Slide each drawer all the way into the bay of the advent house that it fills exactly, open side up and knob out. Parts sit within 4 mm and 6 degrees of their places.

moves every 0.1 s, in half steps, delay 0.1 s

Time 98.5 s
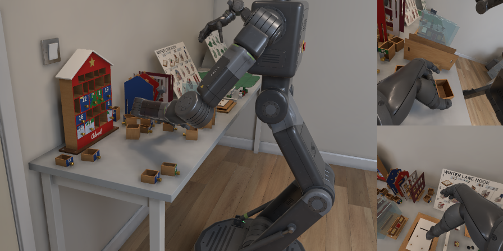C521 R532562730483587453406500534096t515488623i521606624m504606625r487607622l472604602e618565713 L505631601585553495495500400051t515498624i515408626m506457574r490460566l479461559e510590523

hold
L498500498
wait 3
L498508498t500493501i500504500
L498520498
L500526498t500495500i500504500
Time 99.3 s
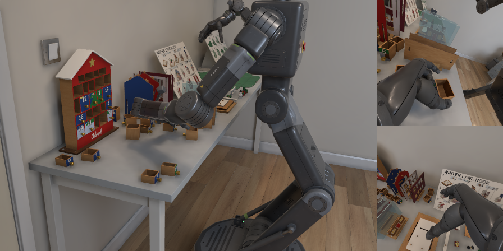C521 R532562730483587453406500534096t515488623i521606624m504606625r487607622l472604602e618565713 L504632601585553495495500400046t515495625i515411626m506457574r490460566l479461559e510591524

L500524498t500497500i500504500
L500518498502500502500t500498500i500504500
L500512498t500497500i500504500
Li500504500
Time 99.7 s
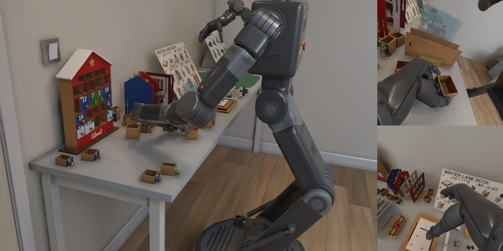C521 R532562730483587453406500534096t515488623i521606624m504606625r487607622l472604602e618565713 L504637601585553496495500400040t515491625i515416626m506457574r490460566l479461559e510591525

Lt500497500i500504500
L500500498
Lt501487499i501513499m500500498r500499498l500500498
Lt502477497i502522497m500500497r500500497
L498496498498498500500t501474496i502525496m500500497r500500497l500500497
L496474496486486503500t501473495i502527495m500500497r500500497
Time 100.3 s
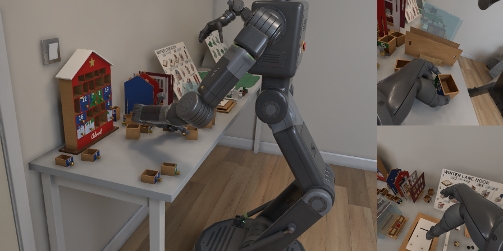C521 R532562730483587453406500534096t515488623i521606624m504606625r487607622l472604602e618565713 L504637601584553496495500400035t515488625i515419626m506457572r490460564l479461558e510592525

L490450494474470507500m500500497r500500497l501499498
L481436487463450512500t502473495m500500497r500500497l501499498
L469436484457436520500m500500497r500500497l500499498
L457434480457428526500
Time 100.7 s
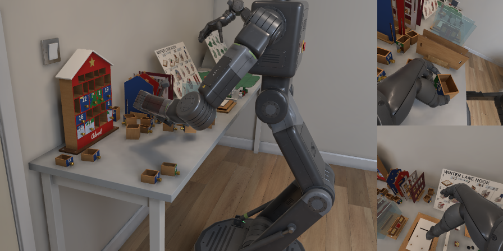C521 R532562730483587453406500534096t515488623i521606624m504606625r487607622l472604602e618565713 L500627600579561508527477406035t515487625i514419626m506457568r490460560l479460554e511586509

L449434481462428530500m500500497r500499497l500500498
L443434479468426536500
L439436479476426543500m500500497l500499498
L433436477486426547500
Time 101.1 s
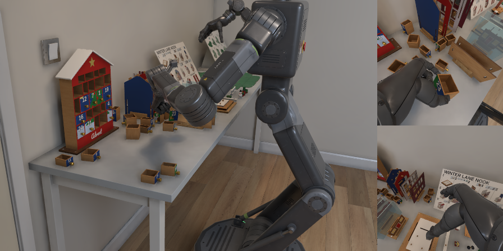C521 R532562730483587453406500534096t515488623i521606624m504606625r487607622l472604602e618565713 L488615596551582525575472439035t515487625i514419626m506457565r490459557l479459552e510577496

L429436477494428550500m500499498r499499499l500499499
L425440476504426550500
L425444476514428551500
L423448476522428549500m500499500r500498499
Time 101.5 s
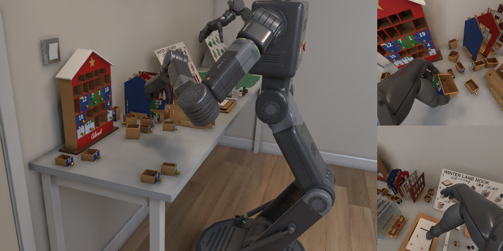C521 R532562730483587453406500534096t515488623i521606624m504606625r487607622l472604602e618565713 L471602592502591541599504485035t515487625i514419626m506456563r490458556l478458551e514579494

L423454478530428546500
L423460480536428540500
L425464482542428534500
L425470486547428526500e532562588
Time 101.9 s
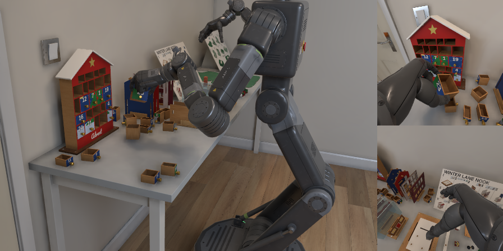C521 R532562730483587453406500534096t515488623i521606624m504606625r487607622l472604602e618565713 L454592589455573551588529538036t515487625i514419626m506455563r490457556l478458551e522591503

L426474490551430521500e521554603
L428480496555430513500e510544621
L430486503556432507500e500532632
L435492511546446500500e486512619
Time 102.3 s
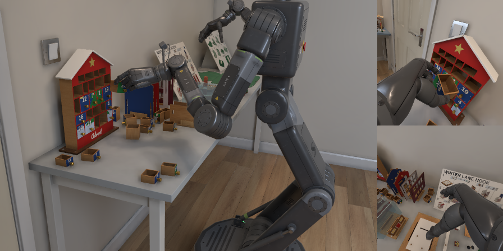C521 R532562730483587453406500534096t515488623i521606624m504606625r487607622l472604602e618565713 L439586588424548544556514582036t515487625i514419626m506455563r490457556l478458551e524600525

L445500515532462498500e472494585
L465502510516480497500
hold
hold
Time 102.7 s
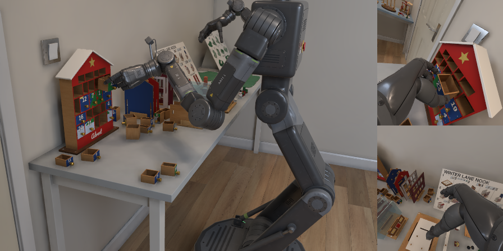C521 R532562730483587453406500534096t515488623i521606624m504606625r487607622l472604602e618565713 L431585590418543537541500591036t515487625i514419626m506455563r490457556l478458551e520599537

hold
Lt501473495
hold
L498500500
L490500504502500502500
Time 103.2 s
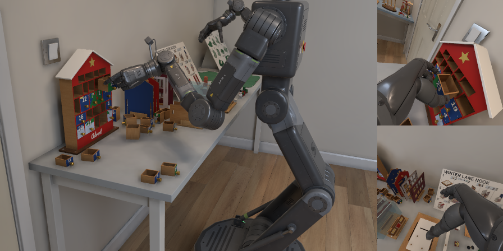C521 R532562730483587453406500534096t515488623i521606624m504606625r487607622l472604602e618565713 L431585590418544537541500591036t514487625i514419626m506455563r490457556l478458551e520599537

L484502505
L484504503
L484502501498498498500
L476496509494492490500e465476524
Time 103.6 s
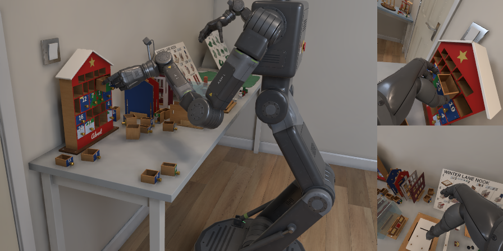C521 R532562730483587453406500534096t515488623i521606624m504606625r487607622l472604602e618565713 L428586591417543537541500591036t514487625i514419626m506455563r490457556l478458551e519598539

L469490517493486482500e444460541
L477490515495488484500e456466536
hold
L500498498
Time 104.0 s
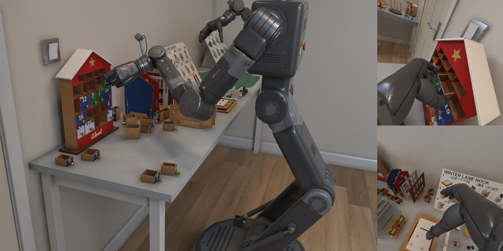C521 R532562730483587453406500534096t515488623i521606624m504606625r487607622l472604602e618565713 L423585594419552529534500594036t514487625i514419626m506455563r490457556l478458551e511593544

hold
hold
hold
L488498503t501480497i503521497
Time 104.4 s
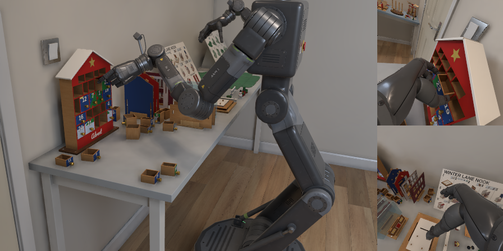C521 R532562730483587453406500534096t515488623i521606624m504606625r487607622l472604602e618565713 L424585594420552529534500594036t514487625i514419626m506455563r490457556l478458551e511593544

L476498507500500498500t500493500i501507500
L480498505t500501500i500499500
L492500502500500500500t500501500i499499500
L500500498500500502500t500501500i499499500
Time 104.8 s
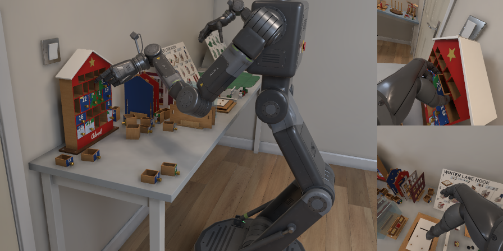C521 R532562730483587453406500534096t515488623i521606624m504606625r487607622l472604602e618565713 L420585595420553529534500594038t514489625i515417626m506455563r490457556l478458551e510591546

L504500496t500502500i500498500
L514500493t500504500i500496500
L525504483
L536520456i500499500m500501504r500502504l501502502
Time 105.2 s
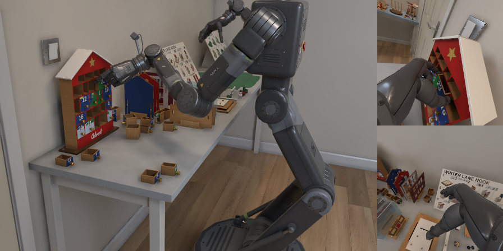C521 R532562730483587453406500534096t515488623i521606624m504606625r487607622l472604602e618565713 L422585594420552529534500594043t514492625i514413626m506455563r490457556l478458551e511593545

L537530432t501501500m500502507l500501503e533528432
L519528435t501500500i501501500m500502507r500502507l500502506
L494518458m500500506r500500504
L473508487m500500505r500500504l500500503
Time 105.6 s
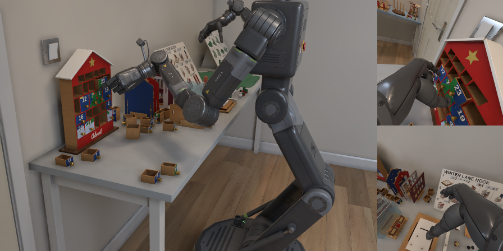C521 R532562730483587453406500534096t515488623i521606624m504606625r487607622l472604602e618565713 L427591583420552529534500594043t515493625i515413626m506457570r490459562l478460556e516597534

L466502504l501500502
L469498511r500500502
L478498507
L486500501r500501501l500500501
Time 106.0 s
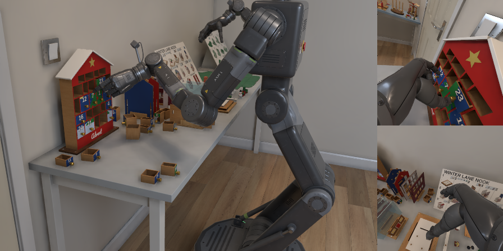C521 R532562730483586453406500534096t515488623i521606624m504606625r487607622l472604602e618565713 L421591584420552529534500594043t515493625i515414626m506457574r490459565l479461559e513595536

L496500496r500501501
L521508479500500498500
L542524456498500496500t500499500e530516451
L528556425496502492500e536516426
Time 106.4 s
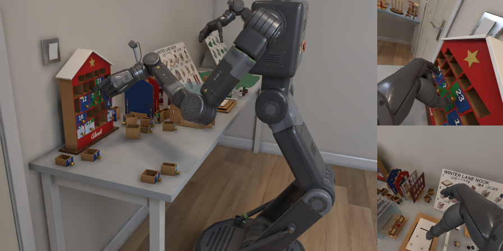C521 R532562730483587453406500534096t515488623i521606624m504606625r487607622l472604602e618565713 L421592583420552529534500594043t515494625i515414626m506457574r490460566l478461559e514595536

L497580402496502490500e532508415
L468592386497502488500e524498419
L452586386497502488500e513488429
L440578383497502488500e501480438
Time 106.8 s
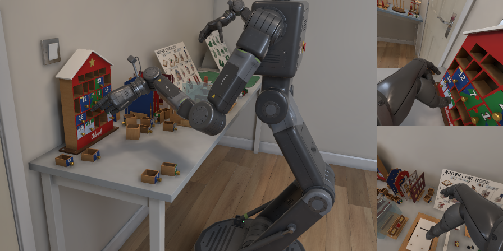C521 R532562730483587453406500534096t515488623i521606624m504606625r487607622l472604602e618565713 L421609562424559528535500594043t515493625i515414626m506457574r490460566l478461559e521596516

L436572385494502490500e490476449
L431566387495502488500e480472461
L433566391495502488500e473472475
L450564421496502490500
